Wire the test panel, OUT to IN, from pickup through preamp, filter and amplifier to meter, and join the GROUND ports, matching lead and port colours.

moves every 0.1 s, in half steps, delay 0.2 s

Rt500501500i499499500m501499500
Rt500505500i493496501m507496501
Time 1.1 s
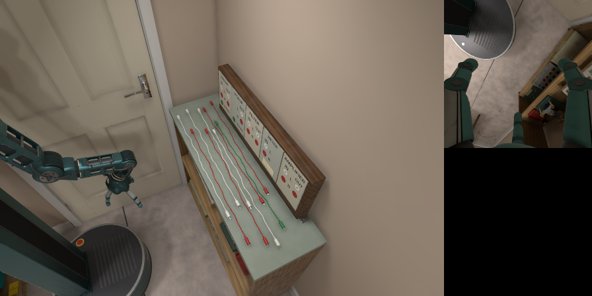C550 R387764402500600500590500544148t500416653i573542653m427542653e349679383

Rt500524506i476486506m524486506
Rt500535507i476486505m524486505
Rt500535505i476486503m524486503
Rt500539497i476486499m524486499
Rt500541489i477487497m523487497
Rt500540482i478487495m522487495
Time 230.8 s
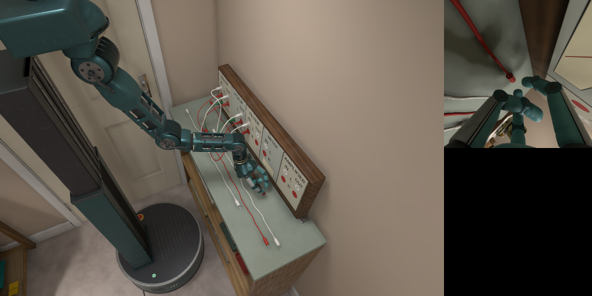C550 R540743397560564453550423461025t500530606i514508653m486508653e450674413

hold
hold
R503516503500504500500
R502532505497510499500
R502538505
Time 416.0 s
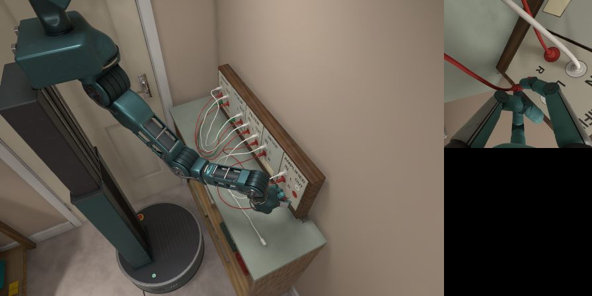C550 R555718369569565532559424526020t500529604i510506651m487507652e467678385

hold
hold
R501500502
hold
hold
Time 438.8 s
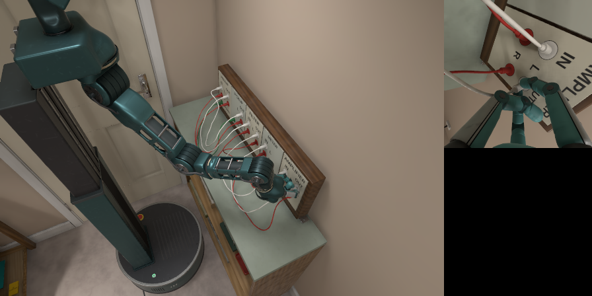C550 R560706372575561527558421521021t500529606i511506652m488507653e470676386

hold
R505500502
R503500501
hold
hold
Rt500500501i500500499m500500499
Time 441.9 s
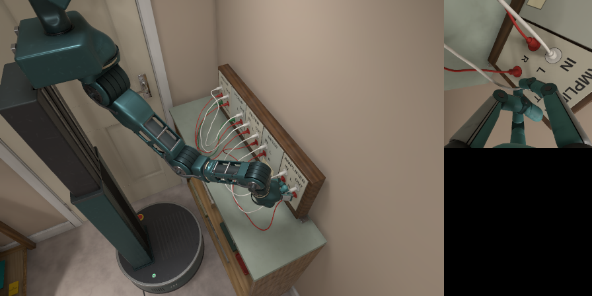C550 R555707369570564532558423526017t500529607i509505652m491505653e468677384

Rt500500499i481489487m519489487
Rt500500498i481489486m519489486
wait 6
R497498499
hold
hold
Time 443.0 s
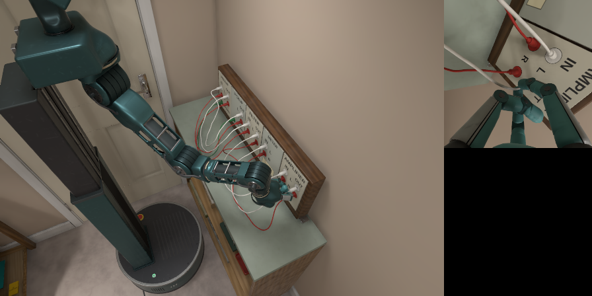C550 R555707369570564532558423526015t500529605i508504652m492505652e468677384

hold
R503496503
R509496505
R514496507
R519496509500498500500
R525496513t500500502i493496497m508496497
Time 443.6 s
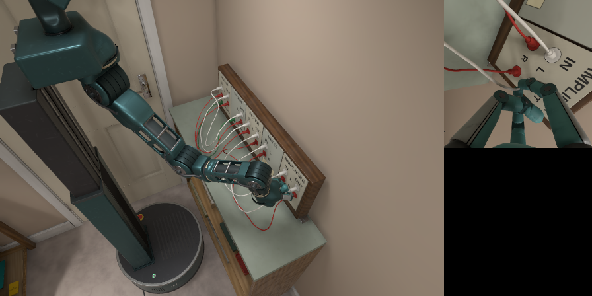C550 R555707369570564532558423526015t500529605i508504651m492505652e469676384

R528496514i490494496m511494495
R526496514i487493494m515491493
Ri484491491m516491491
R515498509t500500499i483490490m517490490
R510498507t500500498i482489488m519489488
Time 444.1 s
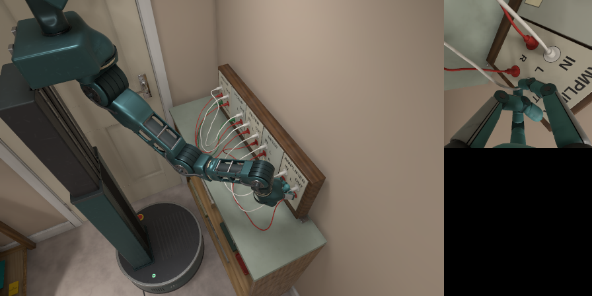C550 R556707370569565532559424526015t500529607i508505652m492505652e471675384

R504500505
R501500502
R501500502
hold
hold
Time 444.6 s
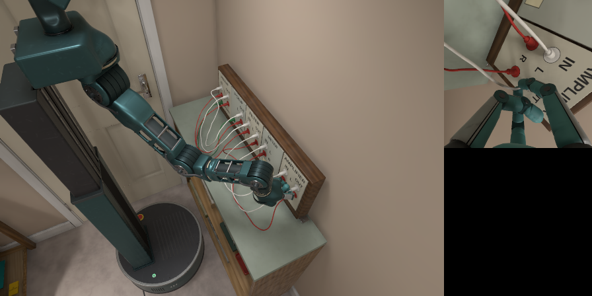C550 R556707370570564532558423527015t500529605i508505652m492505652e469676384

hold
Rt500500502i509505500m490506500
hold
Rt500500499i510506499m490506499
Ri511506500m490506500
Rt500500499i505503500m496502500
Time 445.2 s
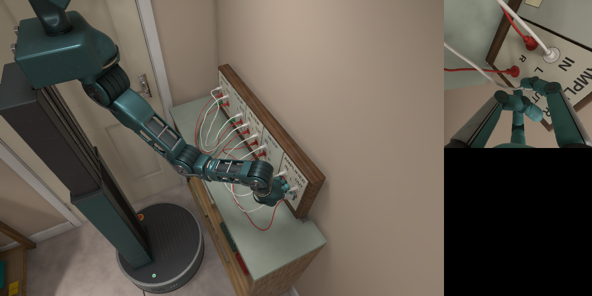C550 R556707370570564532558423527025t500529606i514508652m485509652e470676384

Ri501501501m500500501
Rt500500501i498499501
Rt500500502
hold
hold
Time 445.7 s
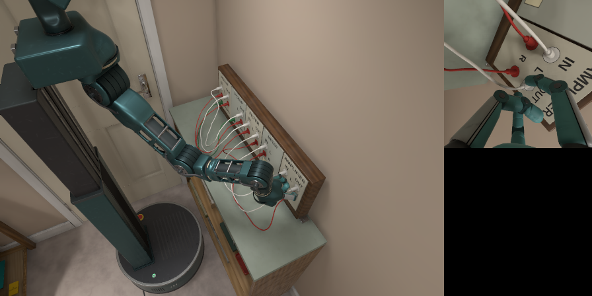C550 R556707370570564532558423527032t500529606i519511652m481511652e470676384

R489482494
R475462487500500496500
R453446478498498481500
R434440470498496466500
R423440466497496460500
R424446468497496464500
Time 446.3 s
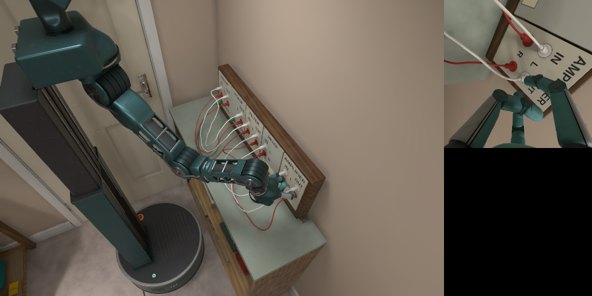C550 R552700368573560532554420527032t500530607i519511652m481511652e466678383

R440458474497496475500
R461472481499498483500
R482486490500498491500
hold
R500500500
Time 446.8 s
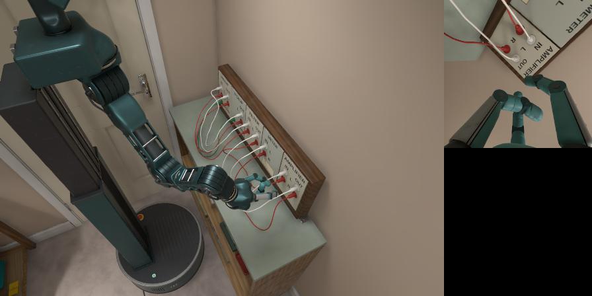C550 R535687360586539533530410531032t500530607i519511652m481511652e450687381

hold
hold
hold
hold
hold
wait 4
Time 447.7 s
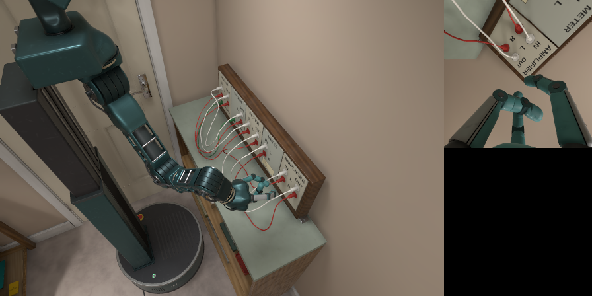C550 R535687360586539534529409531032t500530607i519511652m481511652e450687381

hold
hold
hold
hold
hold
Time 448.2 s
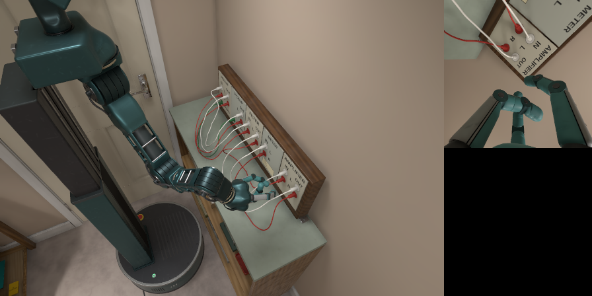C550 R535687360586539534529409531032t500529607i519511652m481511652e450687381

done
